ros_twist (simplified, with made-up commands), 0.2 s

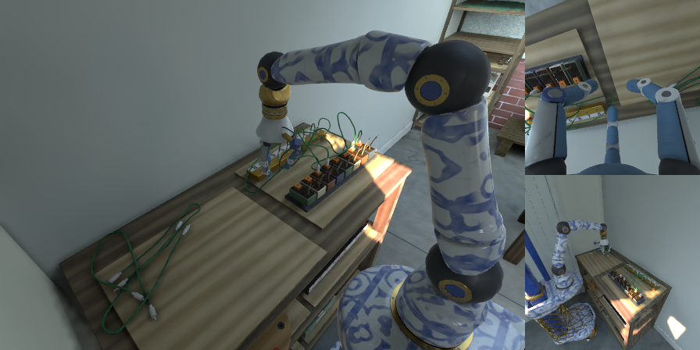R 515 -7 1082, 0 0 -100, 73 69 0, 49, tips 0 -33 147, 28 16 147, -28 17 147. Base. Camera 106 443 1537, 55 -55 -63, -72 -69 -3

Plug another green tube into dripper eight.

twist: {linear: {x: 0.000, y: 0.000, z: 0.000}, angular: {x: 0.00, y: 0.00, z: 0.00}}
gripper: {position: 0.050}
thumb: {thumb_x: 0.000, thumb_y: 0.000, thumb_z: 0.000}
index: {index_x: 0.000, index_y: 0.000, index_z: 0.000}
middle: {middle_x: 0.000, middle_y: 0.000, middle_z: 0.000}
cmd_vel: {linear: {x: 0.001, y: 0.108}, angular: {z: 0.00}}
